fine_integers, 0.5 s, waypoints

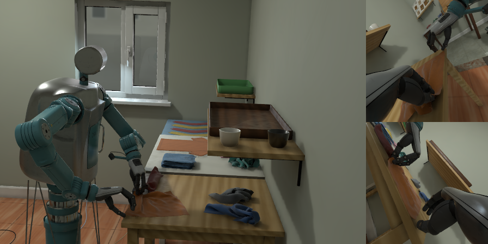R 357 -351 28, 62 -1 -79, 73 40 56, 25, tips 16 27 124, 21 67 125, 4 67 125. L 369 -144 28, 8 -11 -99, -56 82 -14, 0, tips 14 -38 125, 21 -48 125, 5 -50 125. Base. Camera 613 -1930 710, -4 98 -21, 100 4 4
35729,-35067,2798,14002,21219,4730,2534,1550,2656,12437,2074,6705,12540,385,6674,12510,36939,-14398,2800,-9121,29550,-2069,0,1366,-3839,12518,2144,-4820,12499,460,-4992,12545,0,0,0

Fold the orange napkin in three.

35514,-34907,5469,13687,22311,4499,2539,1546,2670,12437,2144,6809,12526,384,6666,12505,36970,-14392,2822,-9106,29541,-2081,0,1785,-6357,11433,1929,-3442,11868,492,-4159,12113,-2,46,-2
